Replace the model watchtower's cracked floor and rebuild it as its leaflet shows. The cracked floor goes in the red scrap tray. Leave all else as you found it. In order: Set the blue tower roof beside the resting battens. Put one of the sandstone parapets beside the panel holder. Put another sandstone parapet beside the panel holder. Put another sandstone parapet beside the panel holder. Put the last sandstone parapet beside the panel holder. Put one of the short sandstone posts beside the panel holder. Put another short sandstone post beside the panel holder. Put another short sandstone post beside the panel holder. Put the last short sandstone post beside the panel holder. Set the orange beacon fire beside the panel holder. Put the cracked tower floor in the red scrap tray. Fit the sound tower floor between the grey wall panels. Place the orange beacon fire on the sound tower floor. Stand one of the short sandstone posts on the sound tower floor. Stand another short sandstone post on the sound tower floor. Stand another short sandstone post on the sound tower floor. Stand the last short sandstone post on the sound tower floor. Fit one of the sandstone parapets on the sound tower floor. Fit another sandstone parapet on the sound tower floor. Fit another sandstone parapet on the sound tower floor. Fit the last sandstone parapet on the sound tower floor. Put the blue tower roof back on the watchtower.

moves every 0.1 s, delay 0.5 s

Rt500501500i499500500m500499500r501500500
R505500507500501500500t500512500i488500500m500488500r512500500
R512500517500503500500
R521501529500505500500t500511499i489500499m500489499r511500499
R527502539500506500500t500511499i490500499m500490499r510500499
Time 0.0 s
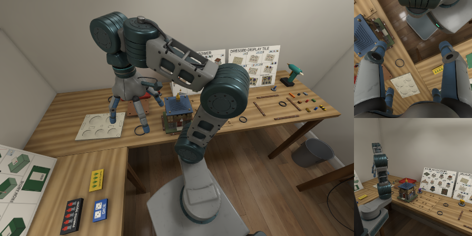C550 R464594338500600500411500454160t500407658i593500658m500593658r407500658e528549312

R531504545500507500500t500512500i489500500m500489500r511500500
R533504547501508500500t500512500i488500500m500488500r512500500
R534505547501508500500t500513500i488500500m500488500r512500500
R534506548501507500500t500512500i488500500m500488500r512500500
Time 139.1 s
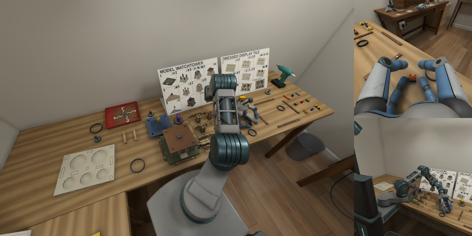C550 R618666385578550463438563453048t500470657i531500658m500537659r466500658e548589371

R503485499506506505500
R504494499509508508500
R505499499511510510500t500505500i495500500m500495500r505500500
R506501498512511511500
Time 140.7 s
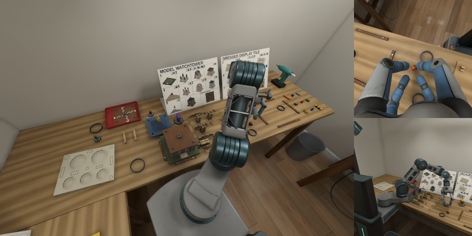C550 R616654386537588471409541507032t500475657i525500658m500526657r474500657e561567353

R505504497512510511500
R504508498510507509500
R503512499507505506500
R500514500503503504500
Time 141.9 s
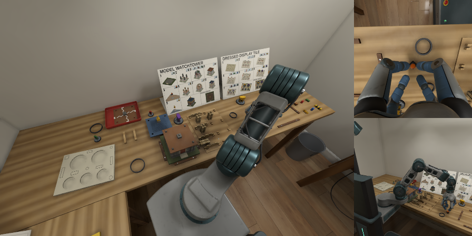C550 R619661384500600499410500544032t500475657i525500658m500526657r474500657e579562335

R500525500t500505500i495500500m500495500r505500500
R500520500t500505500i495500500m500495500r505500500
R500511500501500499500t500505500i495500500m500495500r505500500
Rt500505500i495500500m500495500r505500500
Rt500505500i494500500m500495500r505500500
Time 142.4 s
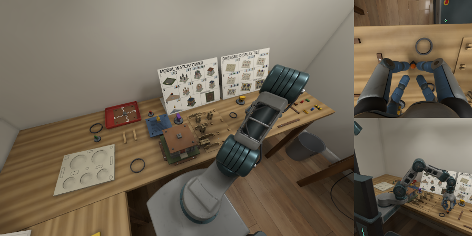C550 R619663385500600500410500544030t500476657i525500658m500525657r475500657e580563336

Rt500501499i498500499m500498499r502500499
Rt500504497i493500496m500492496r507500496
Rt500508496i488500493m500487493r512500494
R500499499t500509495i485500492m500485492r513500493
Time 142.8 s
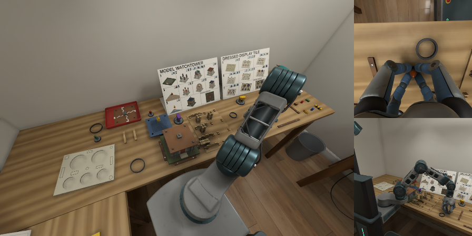C550 R619671385500600500410500544017t500483657i518500658m500519658r481500657e582565339

R499493499i486500493
R496486499500499500500m500486493
R484482495500496501500t500508496
R470482491500494501500e483482484
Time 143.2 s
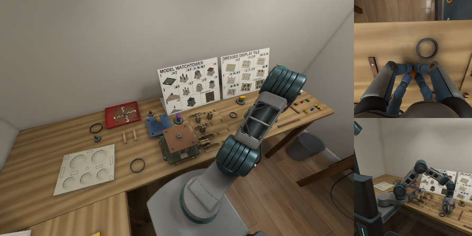C550 R619671385501600500410500544015t500484657i517500658m500518658r483500658e581565338

R459482487500492500500e476479479
R453482484499490500500
R450483483499489500500
R449484484499490500500
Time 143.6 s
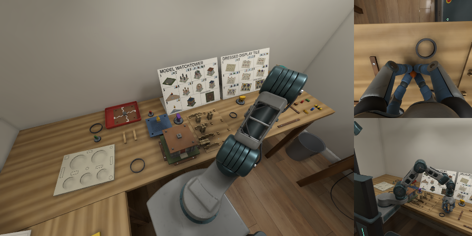C550 R619668384501600500410500544013t500485657i516500657m500517657r484500657e580564337

R448485483499490501500
R448485483499490501500
R448485483500489501500
R448486484500489501500
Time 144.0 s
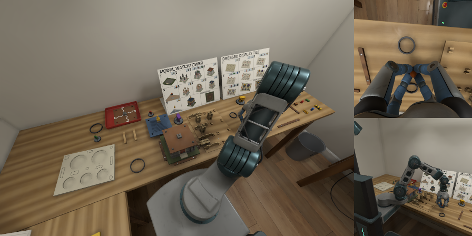C550 R603661379500600501406500533013t500485657i516500657m500517657r484500657e570555329

R447486484499489501500
R447486483499490501500
R447487483499490501500
R448487483499490501500
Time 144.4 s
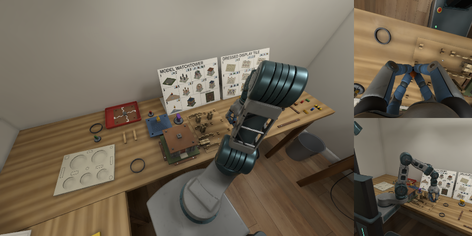C550 R582654372501600500402501519013t500485657i516500657m500517657r484500657e557549317

R447488484499489501500e502506477
R447488484499489501500e514505484
R447488483499490501500e520504493
R447489483499490501500e520502503
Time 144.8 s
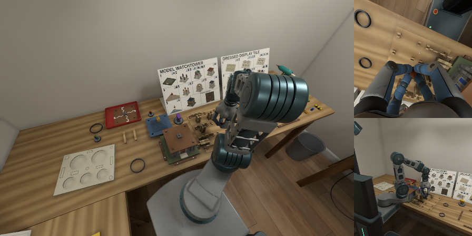C550 R560648365501600501400501504013t500485657i516500657m500517657r484500657e548548302

R446490483499489501500e517499513
R447491483499489501500e511496521
R452494485499491501500e504495524
R459497487499492501500e497495522
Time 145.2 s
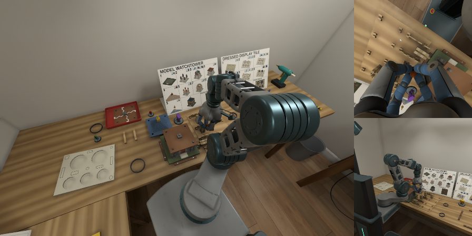C550 R538643358501600501401501488013t500485657i516500657m500517657r484500657e548551292

R473503492499495501500e494495516
R487508497500497501500
R496507499
hold
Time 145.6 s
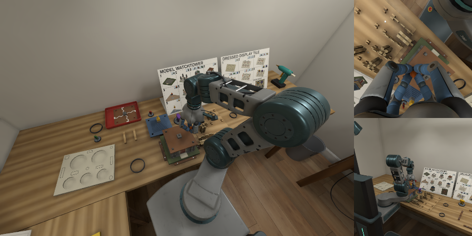C550 R515639351501600501404501473013t500485657i516500657m500517657r484500657e556551296

hold
R500500500
R500501500
R501504500
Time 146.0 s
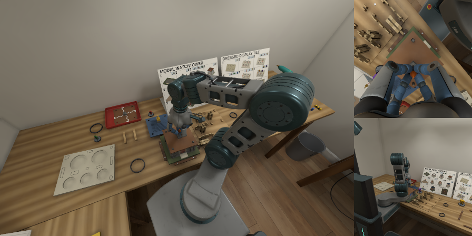C550 R504640347501600500406501466013t500485657i516500657m500517657r484500657e554549303

R501506500499501500500
R501507500
R500506501500500500500
R500507500t500507497m500485492
R500507500
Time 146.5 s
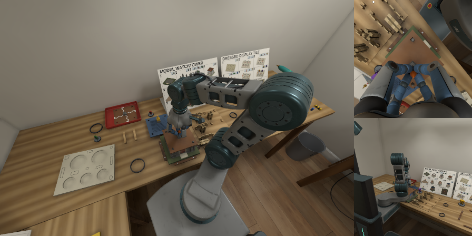C550 R503641347500600500406500466013t500485657i516500657m500517657r484500657e554549303

R500505500
hold
hold
Rt500506498i489500495m500489495r509500496
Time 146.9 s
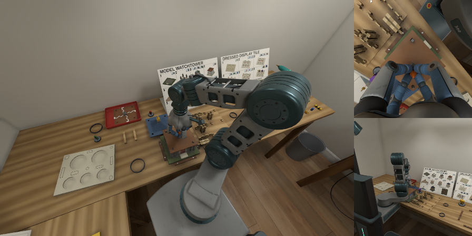C550 R504644347500600500406500466013t500485657i516500657m500517657r484500657e553549304

Rt500502499i496500498m500496498r503500498
Rt500499500i501500500m500501500r499500500
Rt500497500i503500500m500503500r497500500
Rt500495500i505500500m500505500r495500500
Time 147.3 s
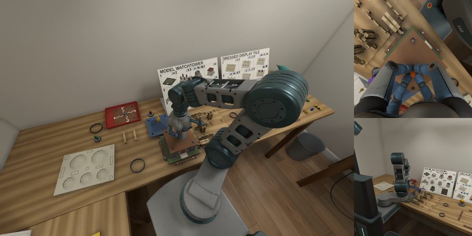C550 R504646347500600500406500466013t500485657i516500657m500516657r484500657e552549305

Rt500491500i509500500m500509500r491500500
Rt500493500i507500500m500506500r494500500
hold
hold
hold
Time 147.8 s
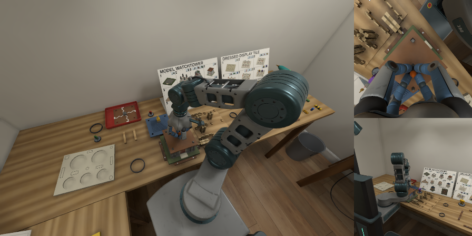C550 R504646347500600500406500466017t500483657i518500658m500518658r482500657e552549304

R500491500
R500482500t500497500i503500500m500503500r497500500
R503479501
R507482505
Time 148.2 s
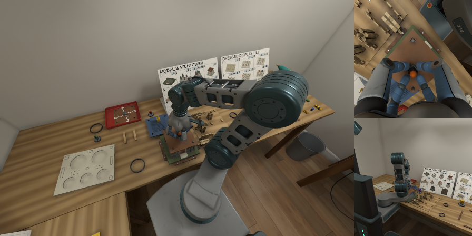C550 R504646347500600500406500466032t500474657i526500658m500525658r475500657e552549304

R519488513e505497494
R532495520
R542502524
R544507527
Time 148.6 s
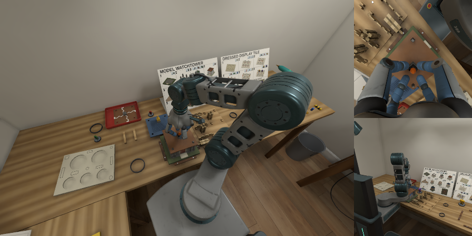C550 R504641347500600500406500466035t500473657i527500658m500527658r474500657e554549303

R544510528
R545513528
R542518526
R537522523
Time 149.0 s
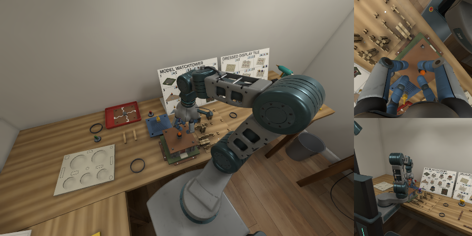C550 R514637354500600500406500466038t500471657i529500658m500528658r472500657e556549300

R524522515
R511519507
R502512502
R500505501
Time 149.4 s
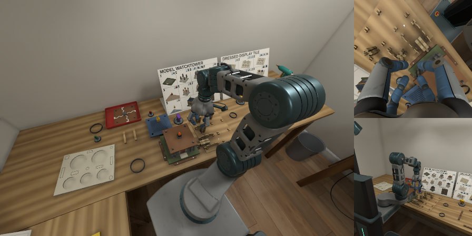C550 R533641365499600499406499466038t500471657i529500658m500528658r472500657e554548302

hold
hold
R495506500501496500500
R492512501501494500500t500505500i494500500m500495500r505500500
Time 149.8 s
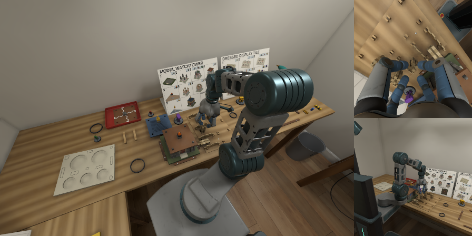C550 R542650370500600499406499466038t500471657i529500658m500528658r472500657e554548309

R494520501500495500500
R498525501500497500500t500505500i494500500m500495500
R501522500t500505500i494500500m500495500r505500500
R500515500t500505500i494500500m500495500r505500500
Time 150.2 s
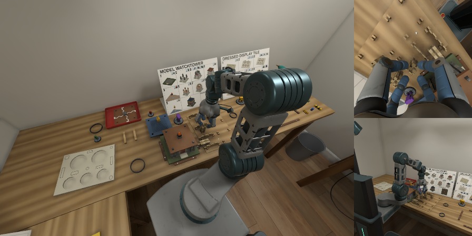C550 R541651371500600500406500465038t500471657i529500658m500528658r472500657e554548310

R500508500t500505500i494500500m500495500r505500500
Rt500502499i496500498m500497499r503500499
Rt500506496i489500494m500490495r509500495
Rt500510494i483500490m500484491r516500491
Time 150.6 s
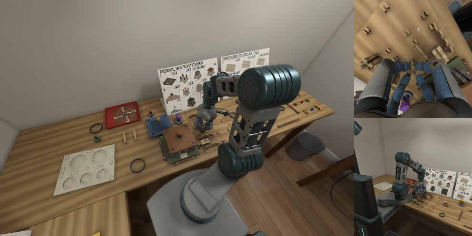C550 R539660371500600500409500459028t500477657i523500658m500523658r477500657e552549315

Rt500512494i481500489m500482490r518500490
Rt500511495i482500490m500483491r517500491
R500498500
R500490499i482500491
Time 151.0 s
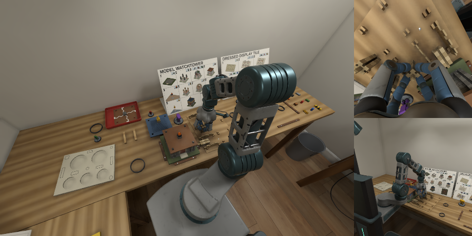C550 R539662371500600500409500459022t500480658i520500658m500521658r479500658e551550318

R498480498
R490469491500501500500
R481462483
R473462475499501500500
R468464470499501500500
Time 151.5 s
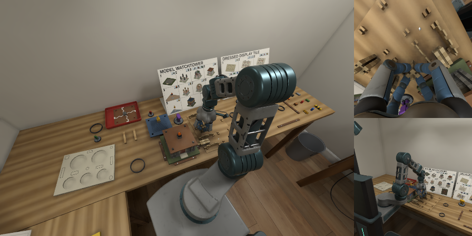C550 R539662371500600500409500459020t500481656i519500657m500520657r480500657e551550318

R465467467499501500500
R463470465499502500500
R462474464
R460477464499501500500e515504503
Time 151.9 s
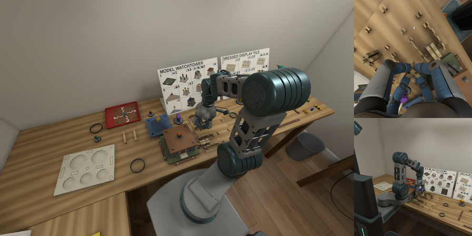C550 R535651367500600501408500460020t500481656i519500657m500520657r480500657e553548307

R459482462499501500500
R459488461498501500500
R461500464498501501500
R466512469
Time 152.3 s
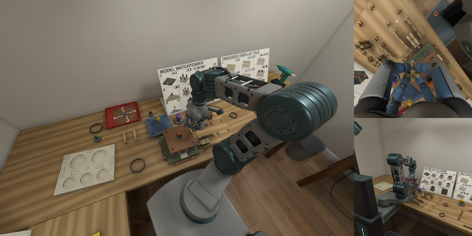C550 R521636354500600501407501462020t500481656i519500657m500520657r480500657e558549295

R480520480499501500500
R491522491
R498515498
hold
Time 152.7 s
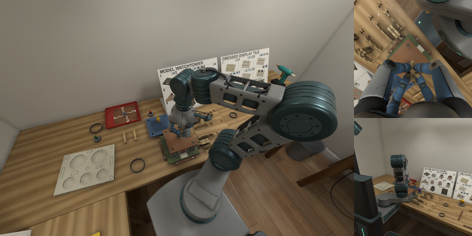C550 R504628338501600501407501464020t500481656i519500657m500520657r480500657e564551299

hold
hold
R500503500500500501500
R500507500
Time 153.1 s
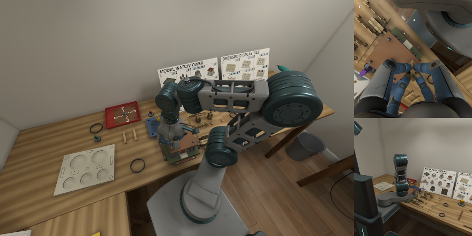C550 R495635330501600501406501466020t500481656i519500657m500520657r480500657e560551307

R500508500e495496498
R499507499e494495498
R500506499
R500507500
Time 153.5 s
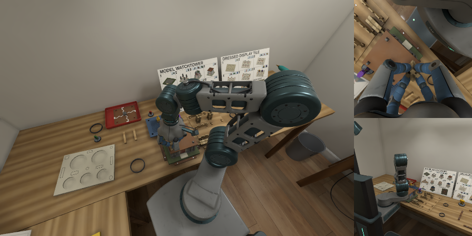C550 R495637330501600500406501466020t500481656i519500657m500520657r480500657e560551306

hold
hold
R500501500
hold
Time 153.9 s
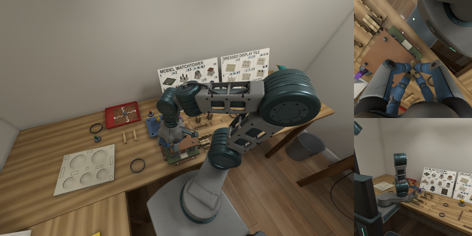C550 R495640329500600500406500466020t500481656i519500657m500520657r480500657e558549306

Rt500508497i486499493m500487494r513499494
Rt500503499i495500498m500496498r504500498
Rt500499500i501500500m500501500r499500500
Rt500497500i503500500m500503500r497500500
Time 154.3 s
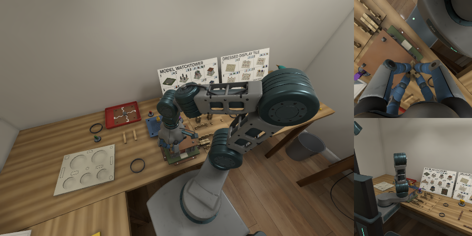C550 R495641329500600500406500466020t500481656i519500657m500519657r480500657e558549306

Rt500495500i505500500m500505500r495500500
Rt500492500i509500500m500508500r493500500
Rt500494500i507500500m500506500
Ri504500500
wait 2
R500491500
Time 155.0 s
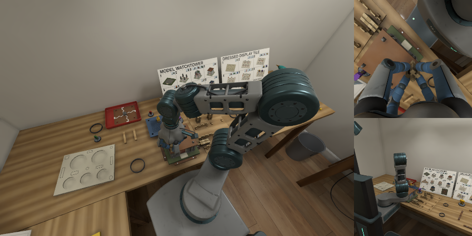C550 R495642329500600500406500466029t500476657i523500657m500524657r476500657e558549306

R500481500
R500475500
R501474502
R507482511
R514492521
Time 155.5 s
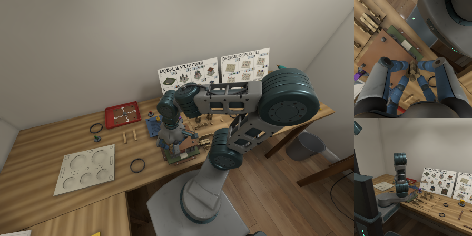C550 R495642329500600500406500466038t500471657i529500657m500529657r471500657e558549306

R521500533
R526505541
R529508545
R530510545
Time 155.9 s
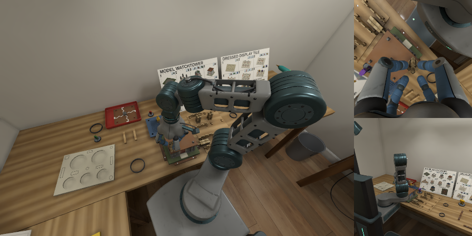C550 R495632330500600500406500466038t500471657i529500657m500529657r471500657e561550305

R529512545
R529513545
R529514545
R529515545
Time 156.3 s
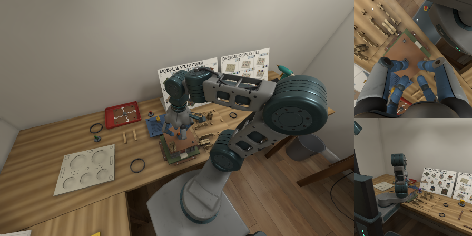C550 R503631342500600500406499465038t500471657i529500657m500529657r471500657e559549300

R528516544
R527517543
R525519540
R522520534e501510531
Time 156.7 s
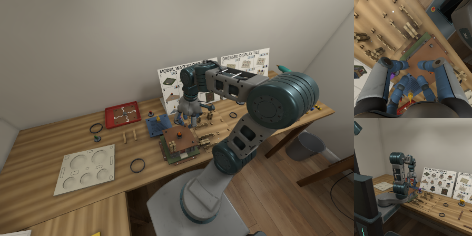C550 R516636361499600499406499465038t500471657i529500657m500529657r471500657e553548304

R514518522
R506515510
R500509504
R499504501
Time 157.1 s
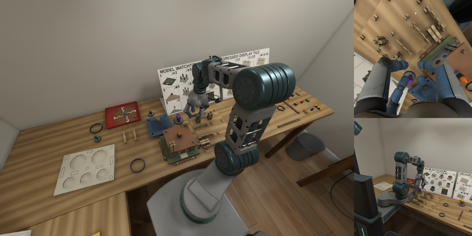C550 R528642380499600499406499465038t500471657i529500657m500529657r471500657e549549317

R500501500
hold
hold
R500507500
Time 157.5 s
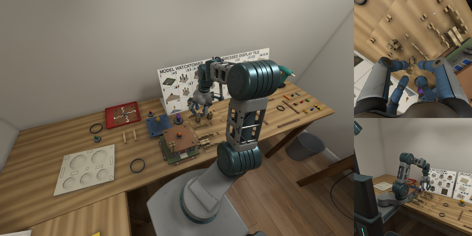C550 R534650390500600499406499465039t500471657i529500657m500529657r471500657e549553327

R501515500500501500500t500504500i495500500m500496500r504500500
R501522500
R500524500i495500500m500496500
R500520499t500504500i495500500m500496500r504500500
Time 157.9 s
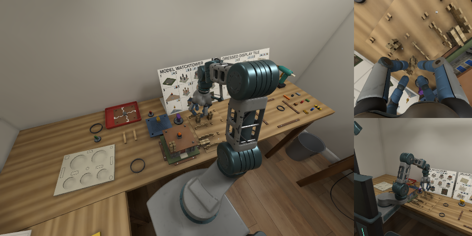C550 R534651390500600500406500465039t500471657i529500657m500529657r471500657e549553327

R500513500i495500500m500496501r504500501
R500506500t500504501i495500500m500496501
R500502500t500504501i495500500m500495500r504500500
Rt500504501i499500500m500494500r501500500
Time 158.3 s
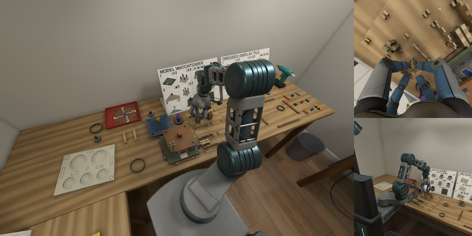C550 R535658390500600500406500466032t500475657i525500658m500526657r474500657e548554330

Rt500502498i495500497m500494497r505500497
Rt500506496i488500494m500488494r513500494
Rt500510494i483500491m500483491r517500492
R500498500t500508496i486500493m500487493r513500494
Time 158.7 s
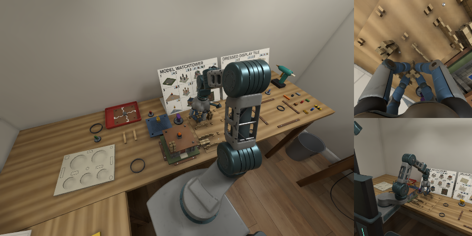C550 R535663390500600500406500466024t500479658i520500658m500522658r478500658e547555333

R500491500i487500494
R498481499
R491470494
R482462488
R472463481i486500493m500486493r513500494
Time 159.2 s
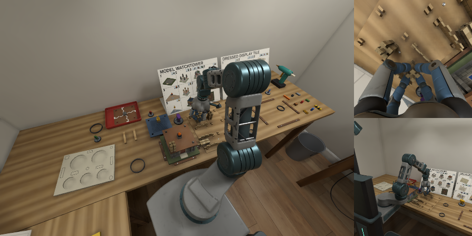C550 R535663390500600500406500466021t500480657i519500657m500520658r480500657e547555333

R465468475t500509496i484500492m500484492r515500493
R461473472t500510495i482500491m500483491r517500492
R458477471m500482491
R456482469r517500491
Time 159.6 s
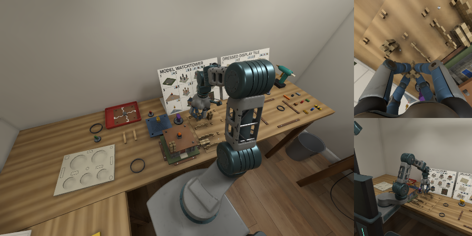C550 R533655389500600500406500466021t500480657i519500657m500520657r480500657e548553328

R455485469t500510495
R455488468
R455491468
R458496470
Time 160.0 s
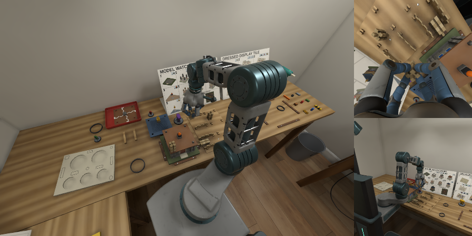C550 R520641379500600501406500466020t500480657i519500657m500520657r480500657e546549317

R464501475
R477507484
R489511492
R497509497499500500500
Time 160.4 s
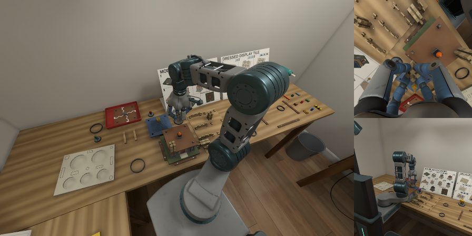C550 R501634366500600501406500467020t500480656i519500657m500520657r480500657e545548312

Rt500507497i487500494m501487494r512500495
Rm501487494
Rm501487494
R500500501t500507497m501487494
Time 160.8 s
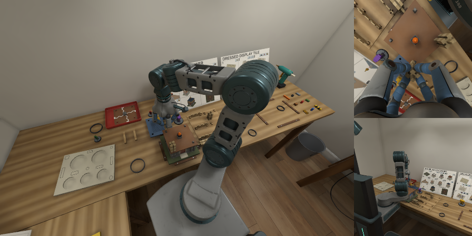C550 R487634356500600501406501466020t500480656i519500657m500520657r480500657e541548314

R500503501
R500507500500499501500
R500508500
R501507499
